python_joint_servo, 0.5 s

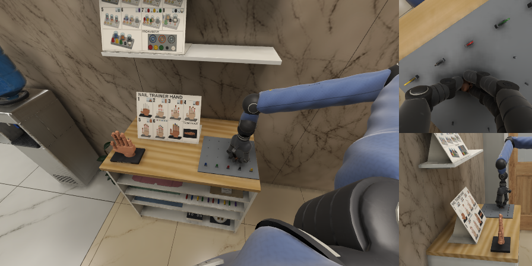R joints 101 75 -123 126 -68 -12 118, 524 -464 33, 4 1 -100, 94 35 4, 4, tips 0 -15 176, 15 5 176, -15 17 179. Torso joints 746. Head -26 43. Camera 129 -45 746, 65 -31 -69, -43 -90 0
arm.servo_j([1.757, 1.301, -2.146, 2.198, -1.183, -0.217, 2.056])
arm.gripper.move(0.004)
arm.move_thumb(0.000, -0.015, 0.176)
arm.move_index(0.015, 0.005, 0.176)
arm.move_middle(-0.015, 0.017, 0.179)
torso.move(0.746)
head.move(-0.450, 0.756)

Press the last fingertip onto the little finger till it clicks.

arm.servo_j([1.771, 1.309, -2.133, 2.207, -1.207, -0.203, 2.063])
arm.gripper.move(0.000)
arm.move_thumb(0.000, -0.006, 0.173)
arm.move_middle(-0.015, 0.006, 0.175)
head.move(-0.448, 0.756)
